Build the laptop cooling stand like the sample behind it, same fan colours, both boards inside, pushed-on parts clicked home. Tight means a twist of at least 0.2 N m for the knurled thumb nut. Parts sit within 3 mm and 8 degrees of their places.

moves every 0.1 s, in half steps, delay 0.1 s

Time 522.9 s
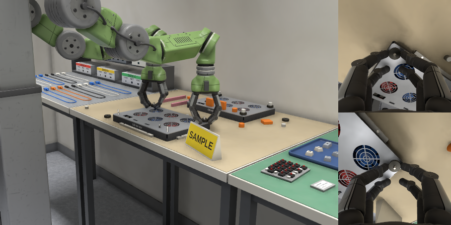C515 R530587546502600498600498500023t518481647i518520647m482515647r482485647e471520496 L483587596497600498597503475022t518519647i518480647m482484647r482516647e414528567

Rm500495500r500505500 Lm500505500r500495500
Rm500495500r500505500 Lm500505500r500495500
R497500499499502498500m500495500r500505500 L498500501500502500500m500505500r500495500
R497500499499510498500m500495500r500505500 L496500502500512500500m500505500r500495500
R496500500500522500500m500495500r500505500e500504500 L496500500500522500500m500505500r500495500
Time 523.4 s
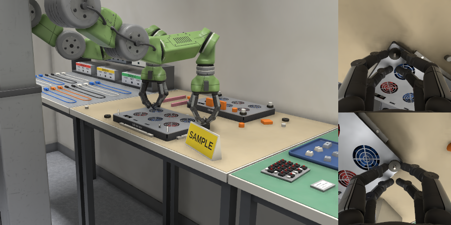C515 R530587546502600497600498497023t518481647i518520647m482508647r482492647e471520496 L483587596497600498596503472023t518519647i518480647m482491647r482508647e414528567

R494500501500530500500t500508498i500490497m500491496r500509496 L494500501500530500500t500498499i500503499m500501499r500499499
R494500501500534500500t500521491i500471486m500474484r500526484 L494500501500534500500t500485494i500521491m500518490r500482490
R494500501500536500500t500532482i500457473m500461469r500539469 L494500502498536501500t500473487i500538479m500533477r500467477
R494500501500538500500t500534479i500454468m500459465r500541464 L494500502498536501500t500464479i500547467m500542465r500458465
R493500503499538498500t501534479i500454469m500459466r500541465 L494498502500538500500i500546468m500541466r500459466
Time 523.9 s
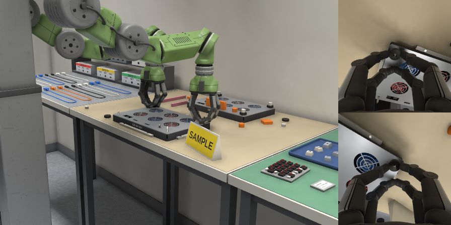C515 R528587546500600497594499467018t517484646i518517645m482505645r482496645e471520496 L482587597496600499583502444018t519517646i518483646m482495645r482504645e414527567

R495498504499538498500t501533480i500455470r500541466 L494498501500538500500i500545469m500540467r500460467
R496498506502540499500 L491500500500538500500i500543471
R497498508502540499500 L491506500498538501500t499472483i500542471
R499498507502540499500 L491506500498538501500
R500496511501538497500 L494506501499538503500
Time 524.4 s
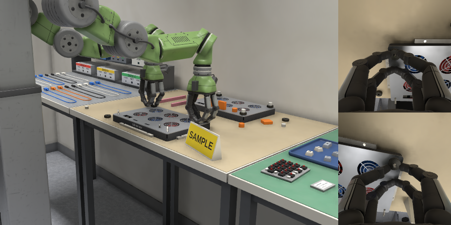C515 R526587546499600497578498438014t516485645i518515645m482505645r482496645e470518496 L481586598497600501560502420009t521511644i518486645m482495645r482504645e412526567

R503496512501534497500 L494508501499534503500
R505496511502528499500 L494508501499530503500
R507496510502518499500
Rt503528484i500460472 L497508497497508503500
L497508497
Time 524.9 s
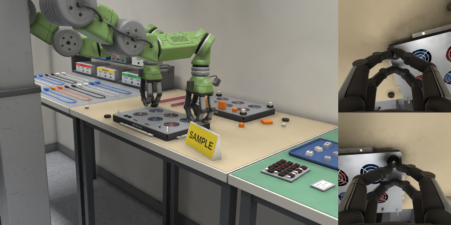C515 R524587546498600496564498424005t516490643i518511644m482505645r482496645e470517496 L481586598497600502544503410009t522511644i518486645m482495645r482504645e412526567

hold
R503502501500500500500
hold
R508500508i500468476m500458466r500542466
Rt500518489i500468477
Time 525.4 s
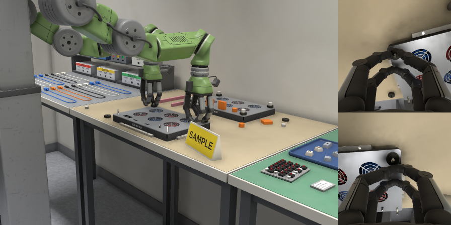C515 R524587545498600495564498424000t518498640i518505642m482505645r482496645e469517495 L481586598497600501544502410009t522511644i518486645m482495645r482504645e412526567

hold
Rt501512493i500474483m500466475r500534475
Rt501495502i500496497m500491493r500509493
Rt501480506i500516504m500515501r500484501
Rt501476507i500521505m500520502r500479502
Rt501473507i500525506
Rt501472508i500519504r500487502
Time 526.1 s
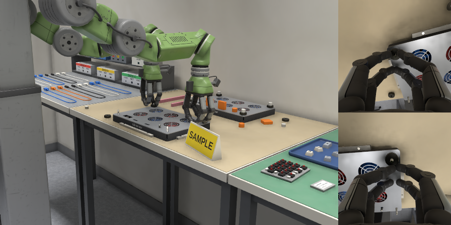C515 R524587544499600495564497423008t517493640i518517645m482518646r482484645e469517495 L481586598497600502544503410009t522511644i518486645m482495645r482504645e412526567

Rt502471508i500506501m500504500r500490502
R499502518t502469508i500498499m500501500
R503492523t502467508i500496499r500493502
R508478529504500498500t503465507i500496499m500499500
R509476531t503465506r500499501
